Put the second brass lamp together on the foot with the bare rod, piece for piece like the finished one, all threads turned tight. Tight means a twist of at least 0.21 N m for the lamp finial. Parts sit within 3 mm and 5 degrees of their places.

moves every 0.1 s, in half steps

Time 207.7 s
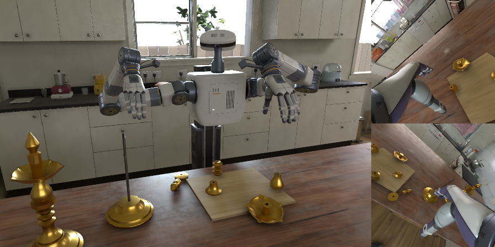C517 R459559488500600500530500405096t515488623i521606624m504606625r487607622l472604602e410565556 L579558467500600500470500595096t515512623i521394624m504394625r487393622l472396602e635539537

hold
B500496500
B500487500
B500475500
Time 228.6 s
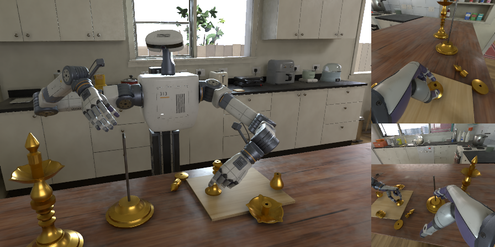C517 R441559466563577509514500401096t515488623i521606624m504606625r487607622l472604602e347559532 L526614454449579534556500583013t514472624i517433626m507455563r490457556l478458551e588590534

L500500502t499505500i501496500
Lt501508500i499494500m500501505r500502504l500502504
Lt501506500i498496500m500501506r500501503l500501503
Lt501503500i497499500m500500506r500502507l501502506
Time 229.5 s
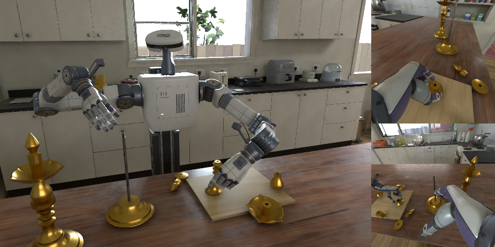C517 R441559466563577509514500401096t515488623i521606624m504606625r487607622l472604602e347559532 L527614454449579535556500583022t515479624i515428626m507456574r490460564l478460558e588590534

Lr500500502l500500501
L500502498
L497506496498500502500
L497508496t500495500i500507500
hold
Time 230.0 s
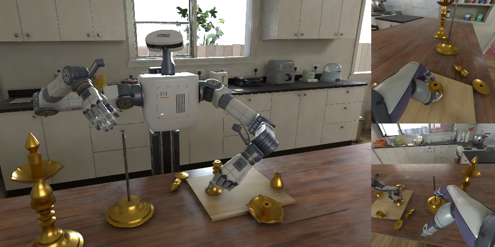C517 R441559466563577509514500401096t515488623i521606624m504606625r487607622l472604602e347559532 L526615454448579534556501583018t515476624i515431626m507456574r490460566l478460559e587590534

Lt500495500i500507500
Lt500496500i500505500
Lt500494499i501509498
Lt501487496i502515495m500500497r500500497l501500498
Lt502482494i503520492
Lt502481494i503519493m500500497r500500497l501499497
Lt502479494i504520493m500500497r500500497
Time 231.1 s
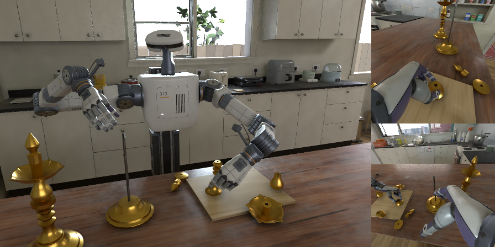C517 R441559466563577509514500401096t515488623i521606624m504606625r487607622l472604602e347559532 L526615454448579534556501583013t515474624i517436625m507456568r490460560l479460555e587590534

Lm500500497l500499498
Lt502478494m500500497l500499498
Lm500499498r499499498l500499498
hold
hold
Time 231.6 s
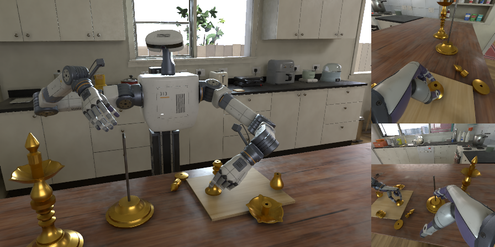C517 R441559466563577509514500401096t515488623i521606624m504606625r487607622l472604602e347559532 L526615454448579534556501583013t515474624i515436626m507455563r490458556l478458551e587590534

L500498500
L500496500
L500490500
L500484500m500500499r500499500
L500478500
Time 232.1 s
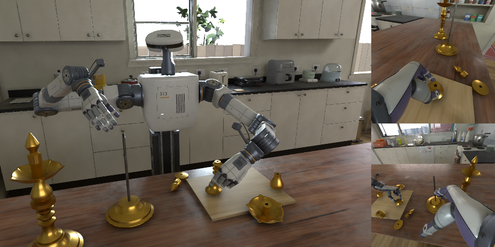C517 R441559466563577509514500401096t515488623i521606624m504606625r487607622l472604602e347559532 L526613454448579534556501583013t515473624i515436626m507455563r490458556l478458551e588590534

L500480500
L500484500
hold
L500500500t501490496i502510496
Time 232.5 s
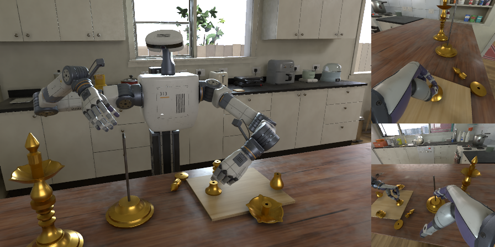C517 R441559466563577509514500401096t515488623i521606624m504606625r487607622l472604602e347559532 L526611454448579534556501583000t516460621i517450622m507455562r490458556l478458551e588589534

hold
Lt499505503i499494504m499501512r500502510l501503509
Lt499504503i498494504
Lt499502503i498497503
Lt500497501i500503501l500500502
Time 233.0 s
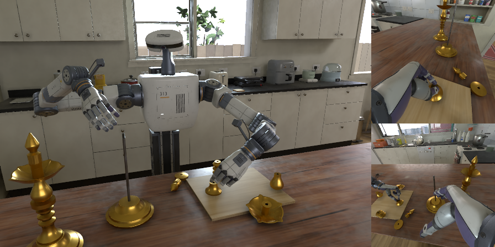C517 R441559466563577509514500401096t515488623i521606624m504606625r487607622l472604602e347559532 L526611454448579534556501583000t515464624i516444626m506456574r490460566l479461560e588589534

Lt500501500i500502500
Lt500515500i499482500
Lt500519500i499478500
Li499482499
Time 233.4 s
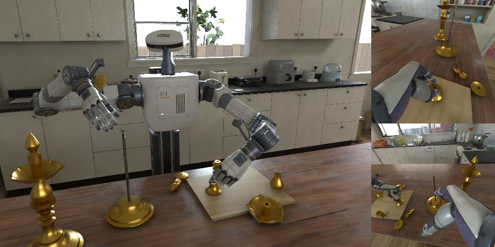C517 R441559466563577509514500401096t515488623i521606624m504606625r487607622l472604602e347559532 L526611454448579534556501583015t515474625i515433626m506456574r490459566l479461560e588589534

hold
hold
hold
hold
hold
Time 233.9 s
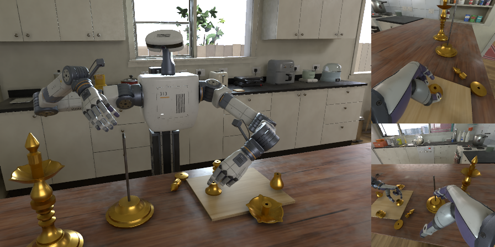C517 R441559466563577509514500401096t515488623i521606624m504606625r487607622l472604602e347559532 L526611454448579534556501583026t515481625i515425625m506456574r490459566l479461560e588589534

L500508500
L502518500502500500500
L502522502
L500520502
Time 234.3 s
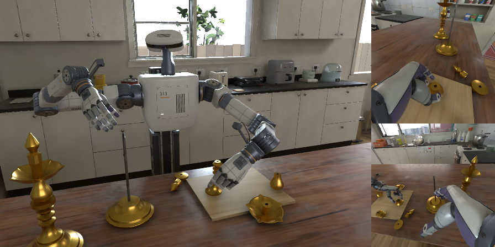C517 R441559466563577509514500401096t515488623i521606624m504606625r487607622l472604602e347559532 L526614454448578535556500583026t515481625i515425625m506456574r490459566l479461560e587590534

L500514500
hold
hold
Lt500495500i500503500
Lt500494500i500505500
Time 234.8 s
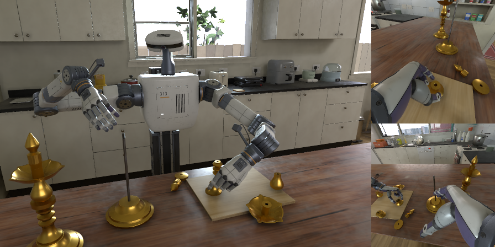C517 R441559466563577509514500401096t515488623i521606624m504606625r487607622l472604602e347559532 L526615454448578535556500583024t515480625i515426625m506456574r490459566l479461560e587590534

Lt500494500
Lt500495500i500505500
Lt500496500i500505500
Lt500501500i500505500
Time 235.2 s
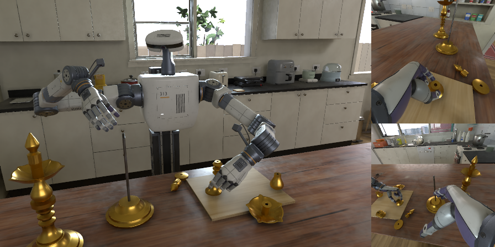C517 R441559466563577509514500401096t515488623i521606624m504606625r487607622l472604602e347559532 L526615454448578535556500583015t515474625i515432625m506456574r490459566l479461560e587590534

Li500505500
Lt500495499i500504499
Lt501490498i501507498m500500497r500500497l500500498
Ll501500497
Lm500500497r500500497
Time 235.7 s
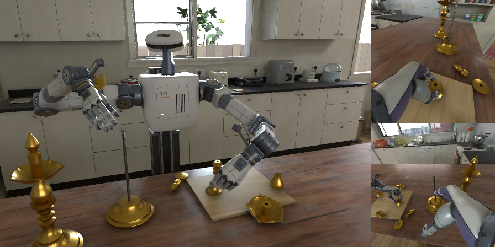C517 R441559466563577509514500401096t515488623i521606624m504606625r487607622l472604602e347559532 L526615454448578535556500583014t515473624i516434625m506456572r490460563l479461558e587590534

Lt500492498i500507498m500500497r500500497l501499497
Lm500500497
Lt500491498m500500497r500500497l500500498
Li501508498m500500497r500500497l500500498
Lm500500497l500500498
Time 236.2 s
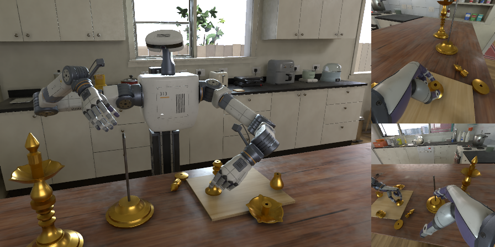C517 R441559466563577509514500401096t515488623i521606624m504606625r487607622l472604602e347559532 L526615454448578535556500583013t515473624i515434625m506456567r490460559l479460554e587590534

Lt501490498m500500497r500499497l500499498
Lm500500497l500499498
Li502509498
Lm500499498r500499499l500499499
Lt500489498l500499499
Li501510497r500499499
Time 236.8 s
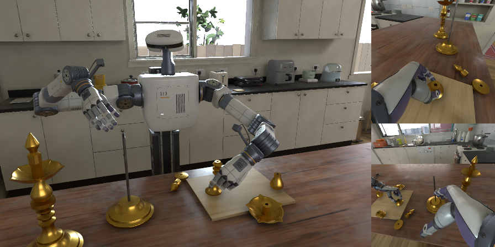C517 R441559466563577509514500401096t515488623i521606624m504606625r487607622l472604602e347559532 L526615454448578535556500583014t515473625i516434625m506455563r490458557l478458551e587590534

Lt501489497r499499499
L500496500i501511497
L500494500t501488497
L500488500
L500486500
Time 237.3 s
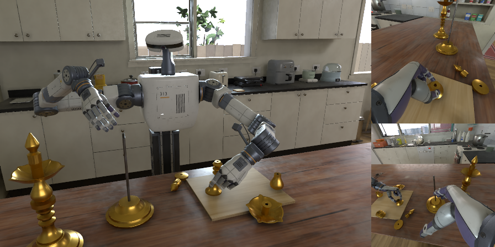C517 R441559466563577509514500401096t515488623i521606624m504606625r487607622l472604602e347559532 L526614454448578535556500583012t515472624i515435625m506455563r489457556l478458551e587590534

Lt501488497i501512497
Lt501488497
Lt500494499i501505499m500500501
Lt500493498i501506498r500500501
Lt500492498i501507498l500500501
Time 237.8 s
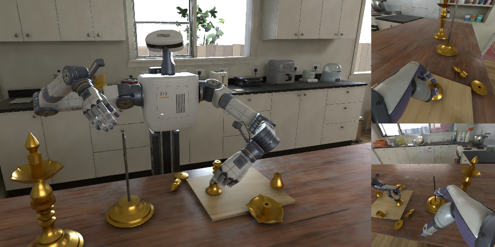C517 R441559466563577509514500401096t515488623i521606624m504606625r487607622l472604602e347559532 L526613454448578535556500583003t516466623i516440624m506455563r490458557l478458552e587589534

Lt499496499i500503499m500500502r500500502
Lt499505500i499495500m500503504l501502503
Lt499512501i499488501m500501509r500501504l501502506
Lt499514501i499487501m500500506r500502508l501501504
Lt499514501m500500504l500500502
